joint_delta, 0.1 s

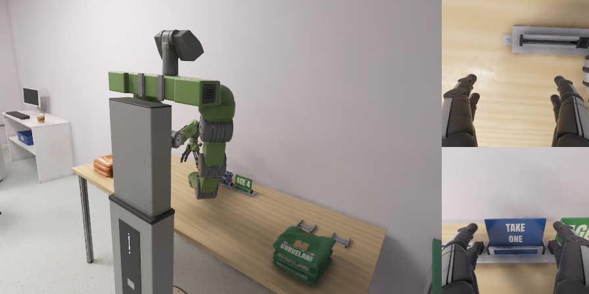R joints -52 11 8 60 78 59 -10, 589 133 77, 99 1 -16, 1 -100 0, 126, tips 19 -72 147, 18 72 146, -18 72 147, -18 -72 147. L joints 18 11 63 25 130 132 -157, 542 358 105, -10 -1 -99, 1 -100 0, 126, tips 19 74 147, 18 -74 147, -18 -74 147, -18 74 147. Torso joints 732. Base. Camera -680 -797 733, 77 57 -29, 61 -79 6

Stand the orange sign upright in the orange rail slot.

R489465528539542519442500t500500501i500499501m500500500r500501500 Lt500499500i500500500m500501501r500499500 B500500500
